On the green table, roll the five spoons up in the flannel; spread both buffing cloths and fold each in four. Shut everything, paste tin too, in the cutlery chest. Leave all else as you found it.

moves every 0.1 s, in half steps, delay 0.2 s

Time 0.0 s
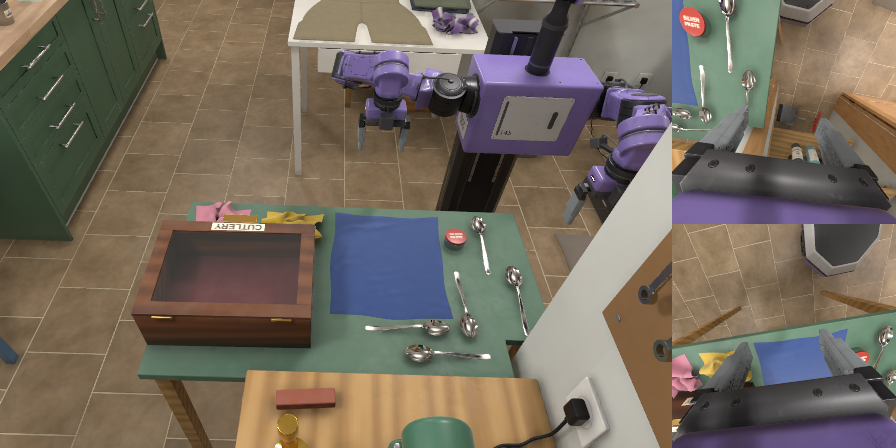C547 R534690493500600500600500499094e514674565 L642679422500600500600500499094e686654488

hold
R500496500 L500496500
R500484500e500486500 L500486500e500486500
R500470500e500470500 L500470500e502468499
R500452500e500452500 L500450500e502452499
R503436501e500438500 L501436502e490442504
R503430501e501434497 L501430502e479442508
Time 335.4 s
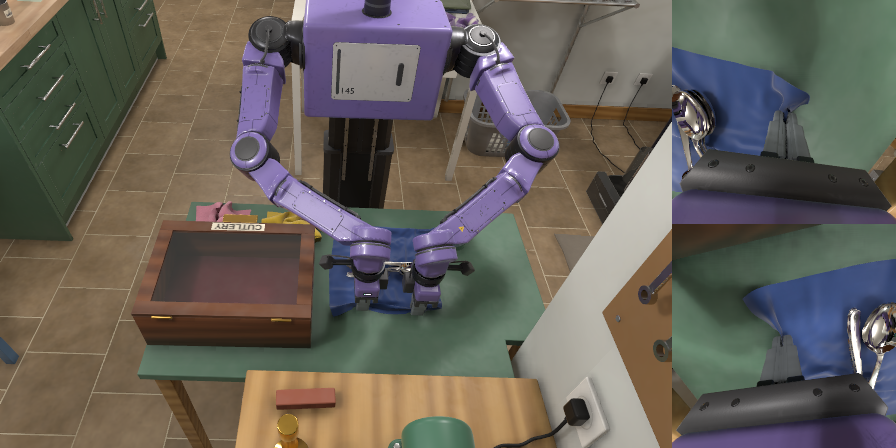C547 R522732400500600500500500600002e459669455 L553732398500600499499499400006e612659455

hold
hold
hold
R498496501498500501500 L502498503498500501500
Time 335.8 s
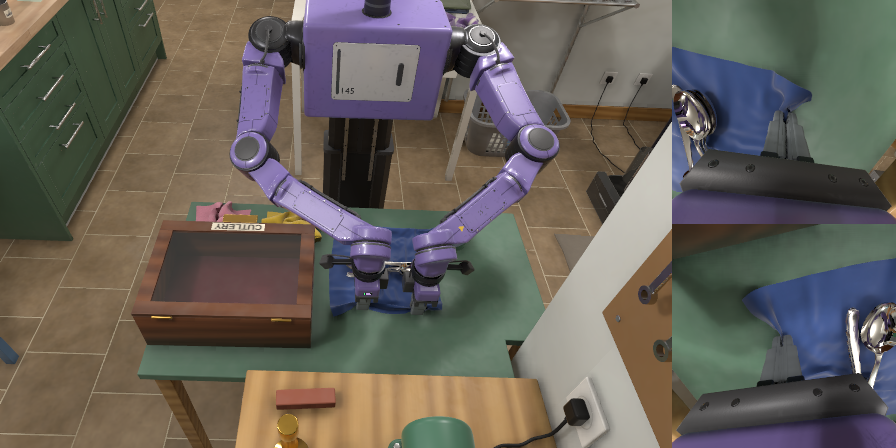C547 R522732400500600500500500600002e459669455 L553732398500600499499499400006e612659455

R499486503496500500500 L503488505497498499500
R499470506493500500500 L504472510493498500500
R498456508491500501500 L501456513490498499500
R498450515488500500500e469490500 L501450521488500500500
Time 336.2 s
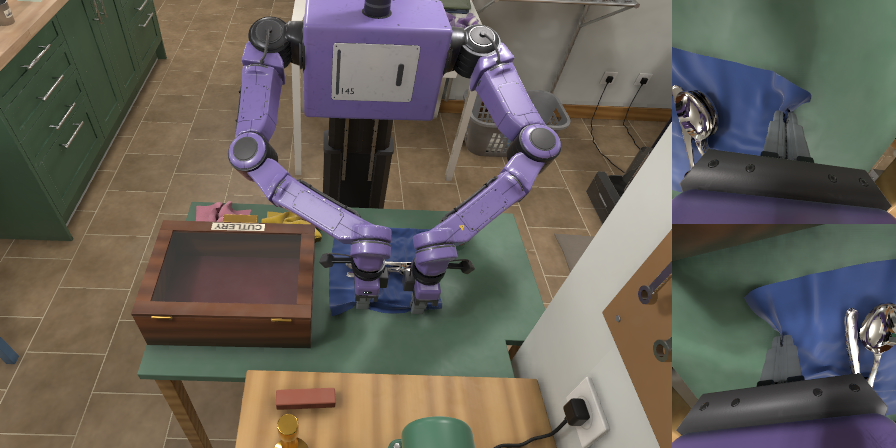C547 R522730400500600498500502600002e457669455 L554731399500600498500498400006e614658456

R498452520484502501500e466492503 L502450525486500500500e539482513
R499454524478502500500e459498507 L502452529478500500500
R499456532472500501500 L503454534474500500500
R499458539469500500500 L501458539468500499500
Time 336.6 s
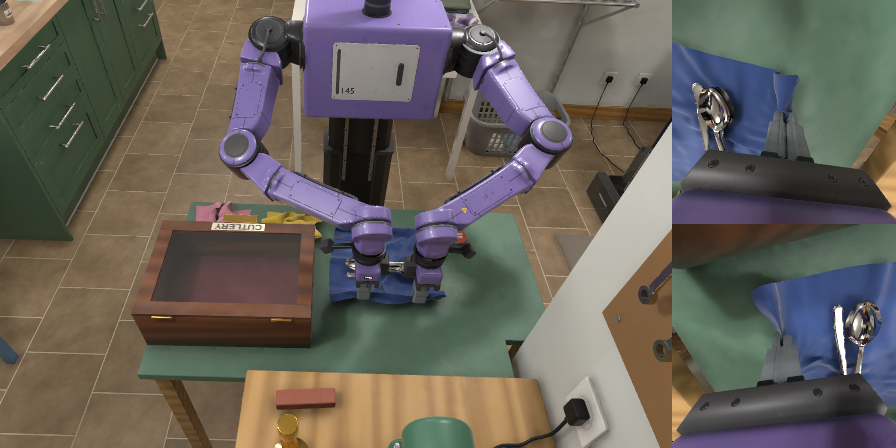C547 R522723403500599489500511599002e452667455 L554723402500599490500490401006e620654458

R500462548467500500500 L500464545467500500500
R499472550465500501500 L501472549464500499500
R499482550463500502500e463508516 L501482549462500500500
R501490549461500501500e470516519 L502490548461500499500
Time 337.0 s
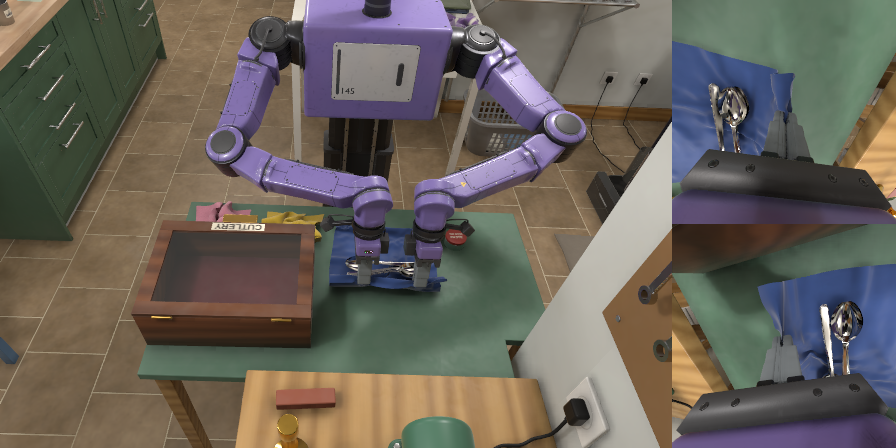C547 R522716410500596472501528596002e444666457 L554717409500596472500472404006e628652462

R501496549461500501500e475520521 L502496548460500500500
R500500548461500501500e480520520 L501500547461500501500
R499504543465500501500e486520519 L500504545463500502500
R499506536469500500500 L500506538469500500500
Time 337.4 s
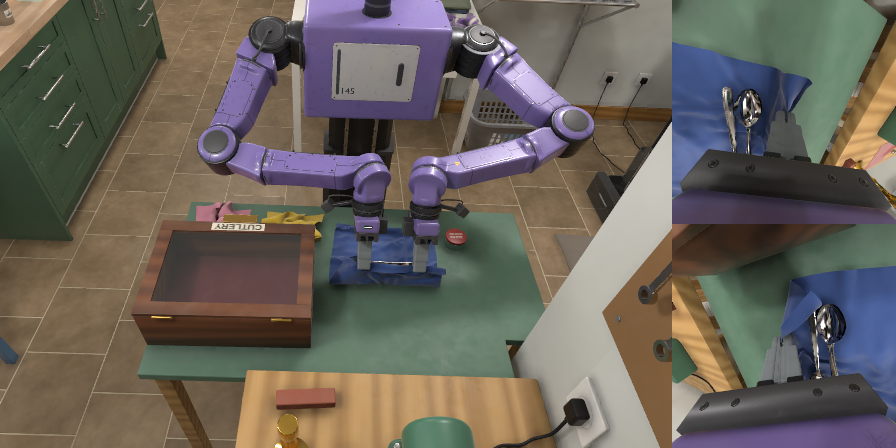C547 R522715417500588452500548588002e440669460 L554715416500588452500452412002e633653466

R499506529477500501500 L499508529478500500500
R500506519486500500500 L499504517486500500500
L501504509
hold
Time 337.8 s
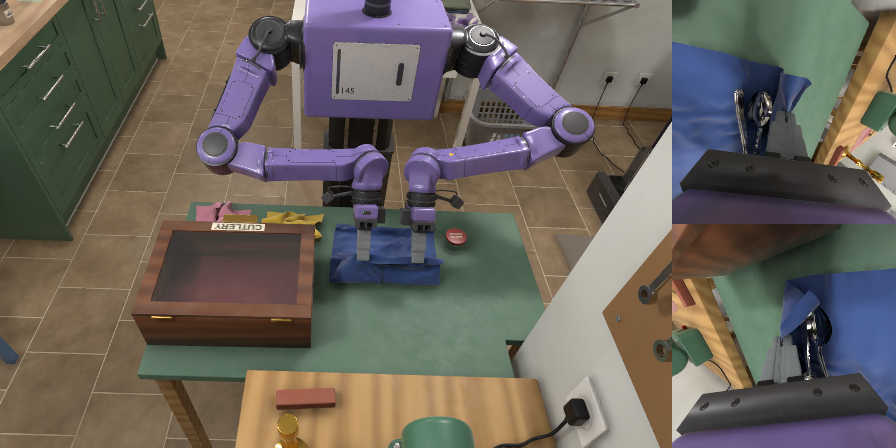C547 R522716422500580440500560580002e438671462 L554716421499580440500440420002e635656469

hold
L500500500
hold
hold
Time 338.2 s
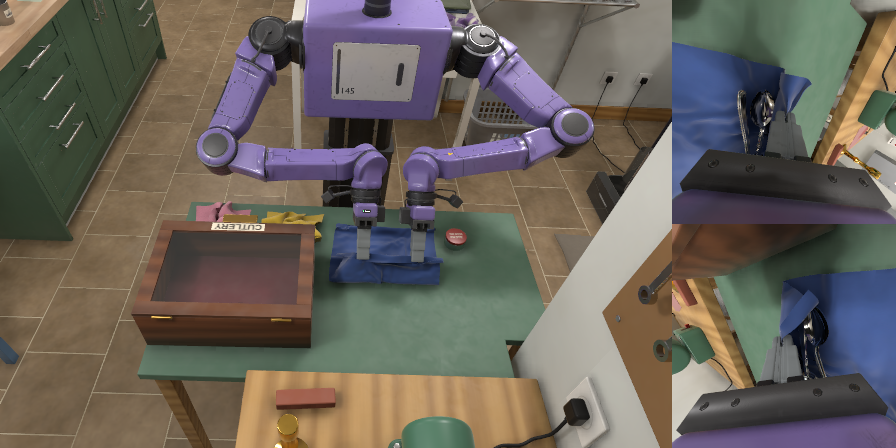C547 R522716423500579439500561579002e438672462 L554716422499579439500439421002e635656469

R499500503496500500500 L500500504497498499500
R498502508493500500500 L499502510493498500500
R501504516488500500500 L499504517487500499500e501518509
R500506522484500501500 L499506524485500498500
R500508526479500501500 L501508528480500498500
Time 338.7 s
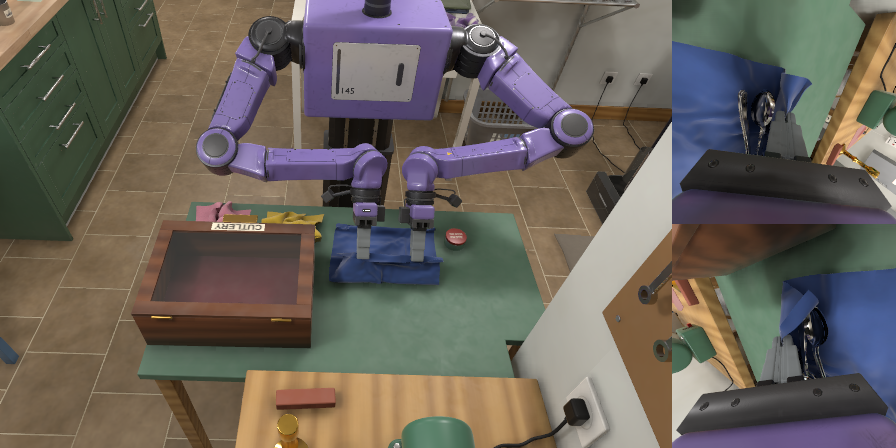C547 R522717424500577437500563577002e438672463 L554717423500577436501436423002e635657470

R501510528479500501500 L499510529478500500500
R501512528479500501500 L499512529478500500500
R501512528479500501500 L499512529480500498500
R501516528479500501500 L499514529481500500500
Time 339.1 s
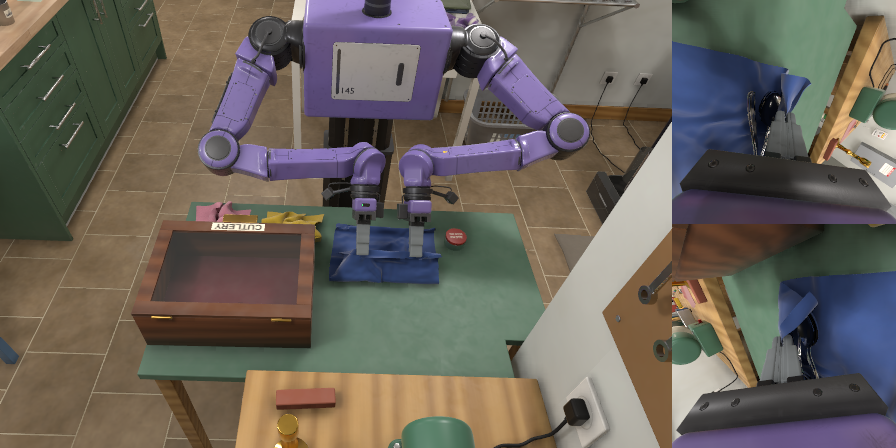C547 R522718428500570429500571570002e439674464 L554718427500570428500428430002e635661471

R500516526481500500500e504526517 L500516526481500500500
R501518523483500499500 L501518523484500501500
R500518522486500500500 L500518522486500500500
R499516517488500500500 L499516517488500500500
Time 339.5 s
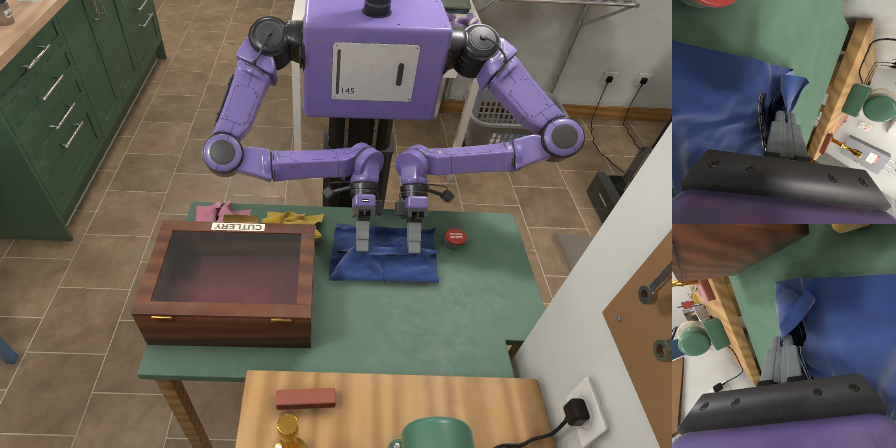C547 R522721432499562422500578562002e439678466 L554721431500562422500422438002e635665473

R499512513491500501500e506502498 L499512513490500499500
R500508507e504496495 L500508507e494504499
R500504504497500499500
hold
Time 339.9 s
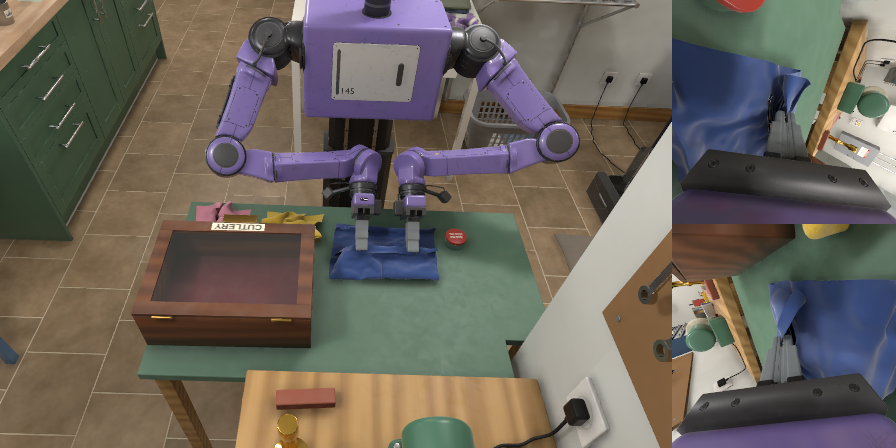C547 R522723434499558418500582558002e440679467 L553723434500558418500418442002e634667474

hold
hold
R501500502 L499500503503500501500
R499502503503500501500 L500502504
R500502504504500500500 L502504506506500501500
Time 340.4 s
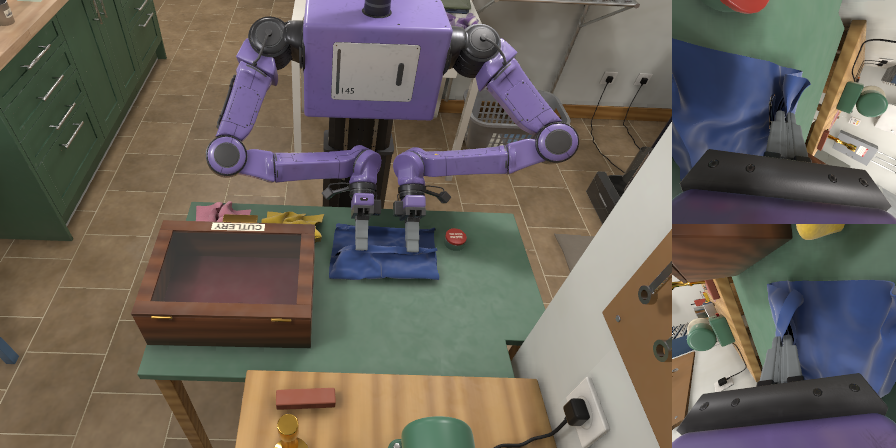C547 R522723435500557418500582557002e440679467 L554723434500557418500418443002e634667474

R500504507507500500500 L502506506507500500500
R500504507507500500500 L500504507507500500500
R502504506507500500500 L499504506507500500500
hold
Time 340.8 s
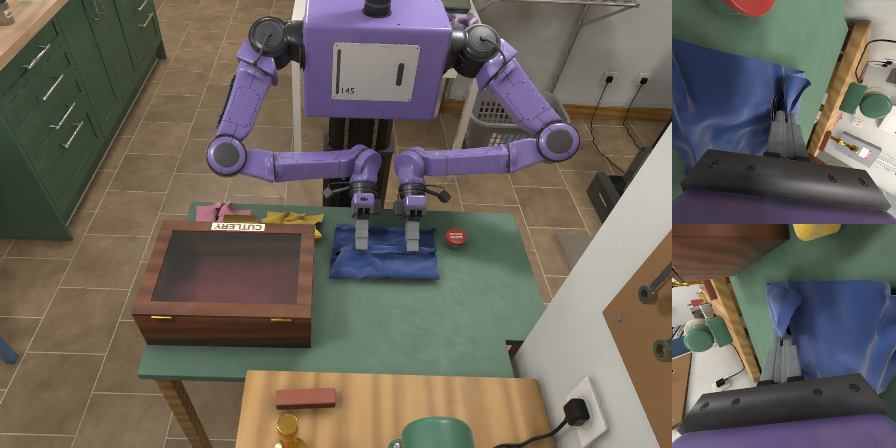C547 R522723435500560420500580560002e440679467 L554724435500560420500420440002e634667474

hold
R500500500
hold
hold
R500500500500500500511 L500500500500500500511
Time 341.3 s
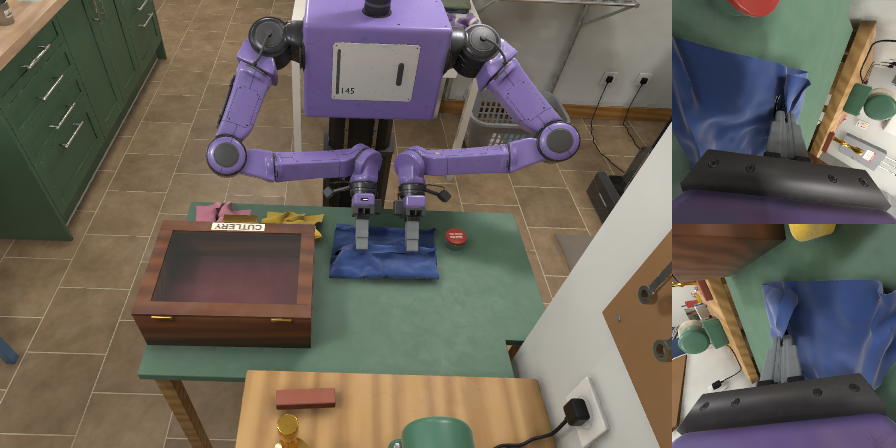C547 R522724436500562421500579562002e440679467 L554724435500562421500421438002e634666474

hold
hold
hold
hold
hold
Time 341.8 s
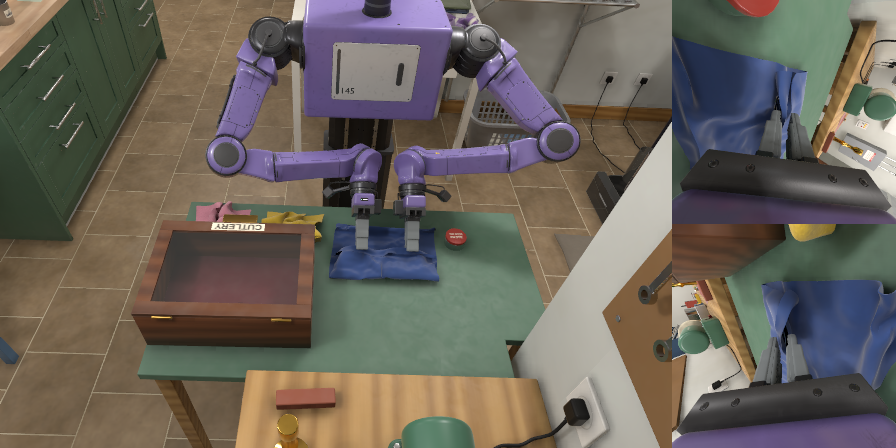C547 R522724436500562421500579562013e440679467 L554724435500562421500421438013e634666474

hold
hold
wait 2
R499506503506500498500 L500506504506500501500
R498512508513500499500 L501512509513500501500
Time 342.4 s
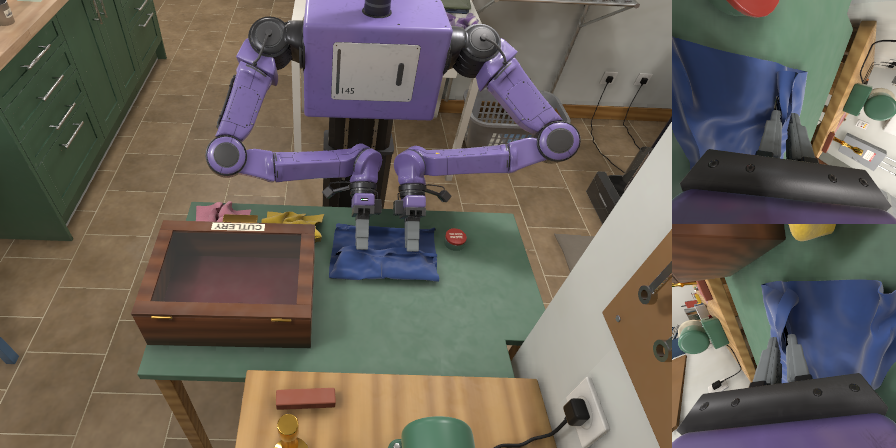C547 R522724436500562421500579562013e440679467 L554724435500562421500421438013e634666474

R498516515523500499500 L500516519523502499500
R499516524531500500500 L501516528531502500500
R499512536538500500500 L500512538538502500500
R500506545542500499505 L501504547542500499505
